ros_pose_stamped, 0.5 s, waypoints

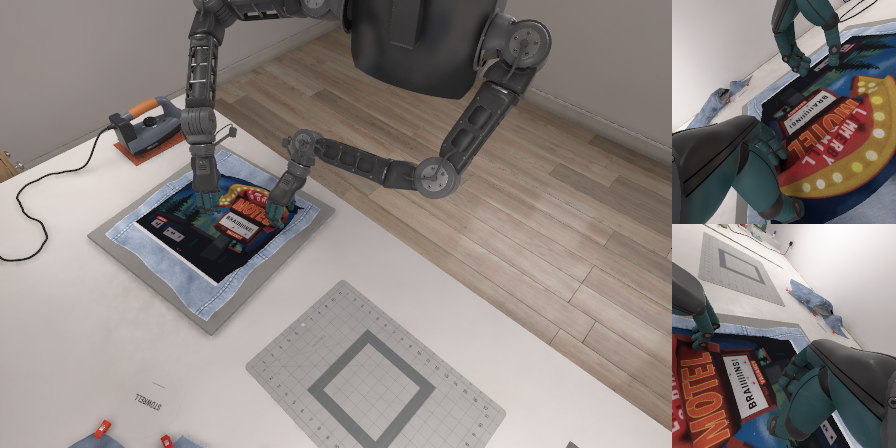R 458 -355 81, 2 1 -100, 82 57 2, 40, tips 15 19 124, 21 74 126, 4 74 125, -12 75 122. L 366 -204 30, 6 0 -100, -99 14 -6, 55, tips 15 -11 125, 21 -81 125, 4 -81 125, -12 -82 122. Base. Camera 1017 332 986, -56 -31 -77, -49 87 1
right_pose: {position: {x: 0.4585, y: -0.3546, z: 0.0815}, orientation: {x: 0.463, y: 0.886, z: 0.010, w: 0.005}}
right_gripper: {position: 0.0398}
right_thumb: {thumb_x: 0.0153, thumb_y: 0.0192, thumb_z: 0.1243}
right_index: {index_x: 0.0214, index_y: 0.0737, index_z: 0.1256}
right_middle: {middle_x: 0.0040, middle_y: 0.0742, middle_z: 0.1251}
right_ring: {ring_x: -0.0121, ring_y: 0.0755, ring_z: 0.1218}
left_pose: {position: {x: 0.3664, y: -0.2038, z: 0.0296}, orientation: {x: -0.656, y: 0.754, z: -0.018, w: 0.022}}
left_gripper: {position: 0.0550}
left_thumb: {thumb_x: 0.0154, thumb_y: -0.0110, thumb_z: 0.1245}
left_index: {index_x: 0.0209, index_y: -0.0811, index_z: 0.1252}
left_middle: {middle_x: 0.0041, middle_y: -0.0809, middle_z: 0.1249}
left_ring: {ring_x: -0.0124, ring_y: -0.0819, ring_z: 0.1216}
base: {forward: 0.0000, left: 0.0000, turn_left: 0.000}

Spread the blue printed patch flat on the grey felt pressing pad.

right_pose: {position: {x: 0.4186, y: -0.4117, z: 0.0841}, orientation: {x: 0.605, y: 0.796, z: 0.010, w: 0.005}}
right_gripper: {position: 0.0399}
right_thumb: {thumb_x: 0.0152, thumb_y: 0.0194, thumb_z: 0.1243}
right_index: {index_x: 0.0215, index_y: 0.0739, index_z: 0.1256}
right_middle: {middle_x: 0.0040, middle_y: 0.0738, middle_z: 0.1253}
right_ring: {ring_x: -0.0121, ring_y: 0.0754, ring_z: 0.1218}
left_pose: {position: {x: 0.3662, y: -0.2041, z: 0.0287}, orientation: {x: -0.657, y: 0.754, z: -0.019, w: 0.022}}
left_gripper: {position: 0.0548}
left_thumb: {thumb_x: 0.0154, thumb_y: -0.0118, thumb_z: 0.1245}
left_index: {index_x: 0.0209, index_y: -0.0813, index_z: 0.1252}
left_middle: {middle_x: 0.0041, middle_y: -0.0805, middle_z: 0.1252}
left_ring: {ring_x: -0.0124, ring_y: -0.0821, ring_z: 0.1216}
